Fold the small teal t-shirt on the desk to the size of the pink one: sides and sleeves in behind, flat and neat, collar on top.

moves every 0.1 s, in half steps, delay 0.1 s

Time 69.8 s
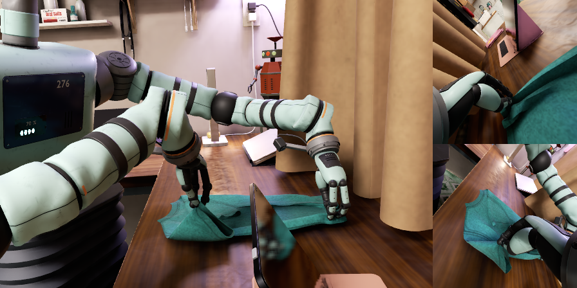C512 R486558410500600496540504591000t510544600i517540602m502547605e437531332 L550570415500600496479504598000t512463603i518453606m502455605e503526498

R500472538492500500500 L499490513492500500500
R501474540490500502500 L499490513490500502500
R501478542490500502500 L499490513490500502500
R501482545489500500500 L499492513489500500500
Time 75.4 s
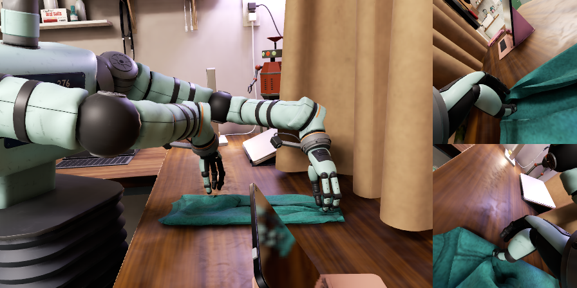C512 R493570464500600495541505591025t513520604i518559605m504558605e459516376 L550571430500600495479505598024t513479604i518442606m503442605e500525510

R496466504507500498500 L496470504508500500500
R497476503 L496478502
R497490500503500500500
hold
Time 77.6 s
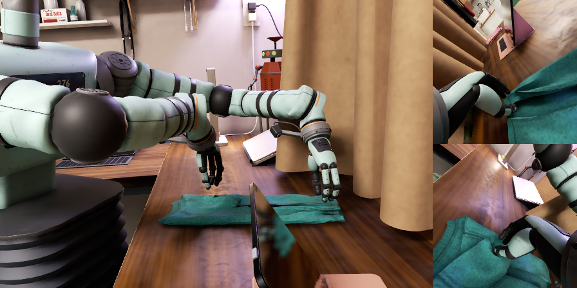C512 R492565450500600501544499590010t513528604i518552605m504550605e457514360 L550567431500600500479500598024t513479604i518442606m503442605e501522510

R495508476513500495500t500505498i500497499m500498499
R495512479513500495500t501515495i499491497m500495498
R495512482513500493500t500501500i500498500m500498500
R494512486513500493500t500503500i500498500m500499500
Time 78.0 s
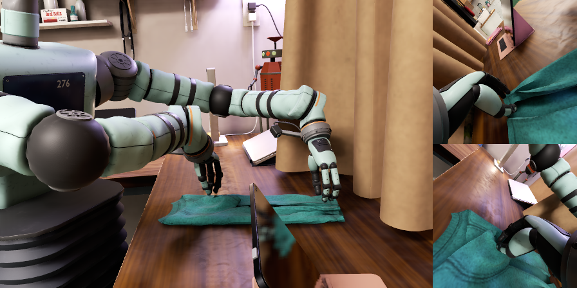C512 R491567446505599510544488589000t513537602i517546604m504546604e453521352 L550567431500600500479500598024t513479604i518442606m503442605e501522510

R495510490511500494500t499494502i500503501m500501501
R497510494t500499500i499500500m500499500
R497510497t501509497i500494498m500496499
R499510499t500499500i500501500m500501500
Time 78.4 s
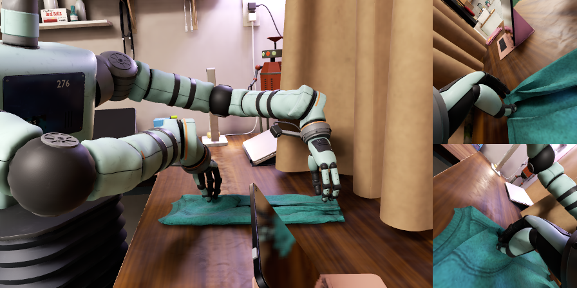C512 R491570445508599515543483588000t513535603i517546604m504546604e450526350 L550567431500600500479500598024t513479604i518442606m503442605e501522510

R497510500t501506498i500497499m500499499
R497510500t500495502i500502501m500502501
R497510500i500501501
R496510499
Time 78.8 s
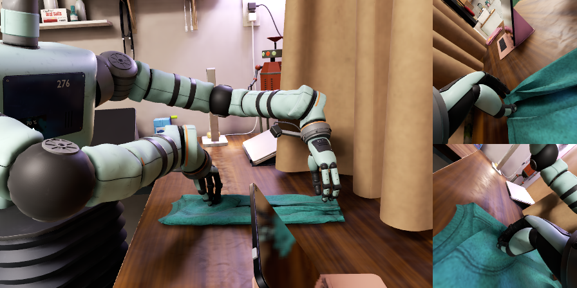C512 R491573445508599515544483588000t513534604i517547605m504546605e450527350 L550567431500600500479500598024t513479604i518442606m503442605e501522510

R496510499t500495501i500503501m500503501
R499504501i500502500m500503500
R500498503t500495500i500502500m500503500
R502498504t500493500i500503500m500504500
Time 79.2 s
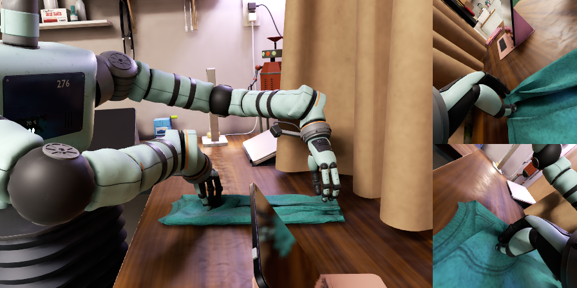C512 R491575445508599515543483588005t513531604i517549605m504549605e450528351 L550567431500600500479500598024t513479604i518442606m503442605e501522510

R500498506t500493500m500503500
R499498504t499491500i500505500m500505500
R500498503499500501500t499492501i500503500
R502498504497500503500t500490501i500505500m500505500
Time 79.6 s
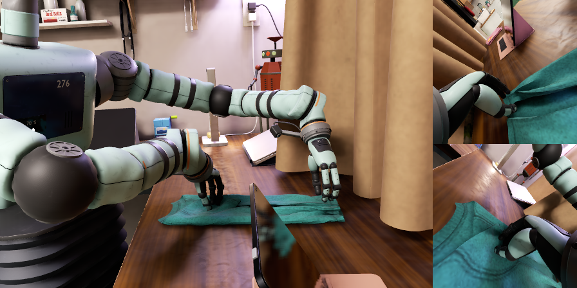C512 R492575446507599515543484589016t513525604i518553605m504553605e450528352 L550567431500600500479500598024t513479604i518442606m503442605e501522510

R500498506496500502500t500490501i500504500
R500498506496500502500t500488500i500505500m500505500
R499498504496500502500
R500498503496500502500t500488500i500505500m500505500
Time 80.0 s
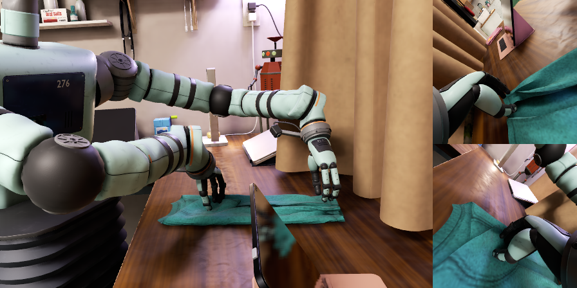C512 R493575448505599511544487589028t512517604i518558605m504558605e452526355 L550567431500600500479500598024t513479604i518442606m503442605e501522510

R502500504496500502500i500504500m500504500
R500498506t500490500i500505500m500505500
R499498504497500500500i500504500m500504500
R500500503t501492500i500505500m500505500
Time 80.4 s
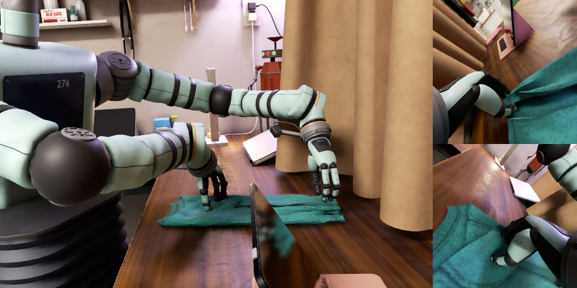C512 R493575449504600509544490589041t512509604i518563605m504563605e453525357 L550567431500600500479500598024t513479604i518442606m503442605e501522510

R500498503499500501500t501492500i500505500m500505500
R500498503500500500500t501492500i500505500m500505500
R499498504t500493500i500505500m500505500
R499498504504500498500t500494500i500505500m500504500
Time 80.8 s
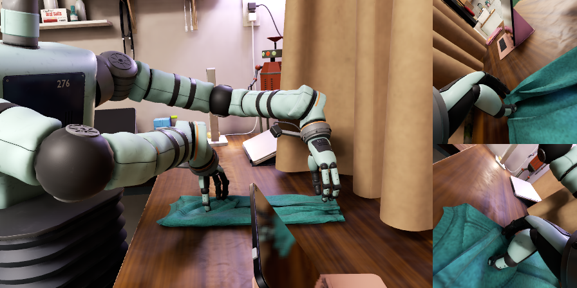C512 R494575450504600508544491589052t513504604i518569605m504569605e454524358 L550567431500600500479500598024t513479604i518442606m503442605e501522510

R500498503t500493500i500505500m500505500
R500496503504500498500i500504500
R500494503506500497500
R499486501t501498500
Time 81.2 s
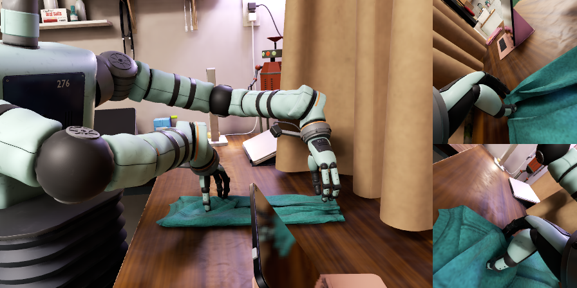C512 R494574451505599511544488589062t513499604i518574605m503574605e453525358 L550567431500600500479500598024t513479604i518442606m503442605e501522510

R497476500i500499500
R496470499t500508501i500496500m500498500
R496470499t500514501i500492500m500496500
R497470500t499503500i500502500m500501500
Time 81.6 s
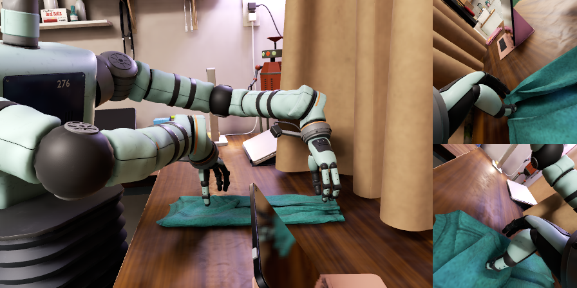C512 R494569451505599512544487589054t513504605i518570605m503572605e454522357 L550567431500600500479500598024t513479604i518442606m503442605e501522510

R497472500t499500499
R499482499
R499492499t500499500
hold
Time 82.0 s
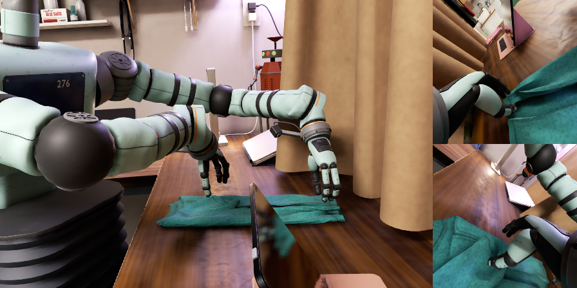C512 R494565451505599512544487589058t512504604i518575605m503574605e455520357 L550567431500600500479500598024t513479604i518442606m503442605e501522510

hold
R493492487497504500500t500501500i500499500m500499500 L494494497500492500500i500501500m500501500
R489488476496508502500m500500501 L491492497500484500500t500499500m501500500
R485488472497510503500t500505500i500496500m500498500 L490492496501480501500m500501500
R483488468497512503500t500502500i500498500m500498500 L489492495501478501500t500498500i500502500m500502500
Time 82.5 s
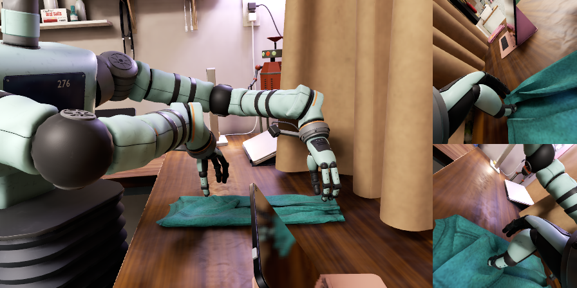C512 R493564448505599510547489587056t513505604i518574605m503574605e454519353 L550567431500600500471500596023t513479604i518443606m504443605e500521512

R485486467494514503500t500505500i500497500 L489492495500476500500t500496499i500504499
R483484465494514503500t500510500i500493500m500496500 L489492495500474500500t500499500i500502500
R482486464494514503500t500501500i500499500m500499500 L487492496501472501500t500497499i500503499
R482486461494516503500t500506500i500495500m500497500 L489490495500472500500t501492498i500505498m500503499
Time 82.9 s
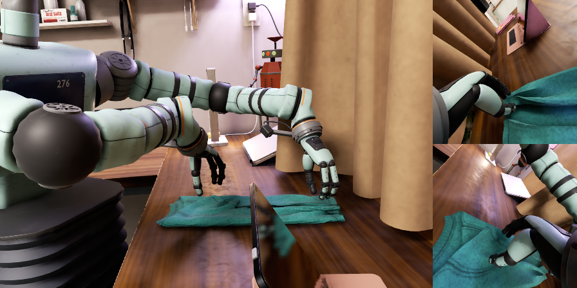C512 R490562440504600506557493582045t513512605i518568605m503571605e453516347 L548566430499600500454499589019t513476604i518446605m503444605e500519514

R480486460494516503500t500497500i500501500 L489492495501470499500t500501500i500501500m500501500
R480486460496518504500t500499500i500499500m500498500 L487494493501468499500t500495499i500503499m500502499
R480486457497518503500m500498500 L487492493500468500500t499503502i500498502m500501501
R480486457496518502500t500501500i500499500m500498500 L487494493500468500500t500498500i500501500m500501500
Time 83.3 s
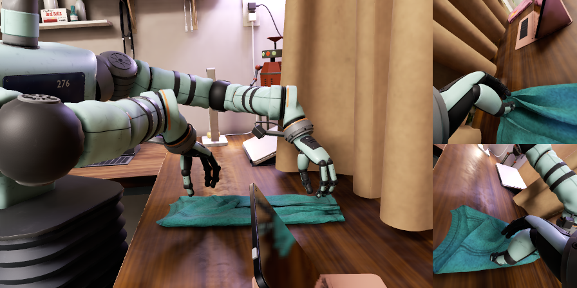C512 R486559431502600502567497574044t513511605i518568605m504569605e450513340 L545565429499600501434499575012t513472603i518449604m503446605e500519514

R479488455494520503500t500503500i500498500m500499500 L486496495500468500500t501489497i500507498m500505499
R477490457497520503500t501509499i500494500m500498500 L487496496499468499500t500500501i500501500m500501500
R479492458499520501500t500502500i500499500m500499500 L489498495500468497500t500497499i500502499m500501499
R479494458497520503500t500507499i500495499m500496499 L487500493501468496500t499505502i500497502m500500501
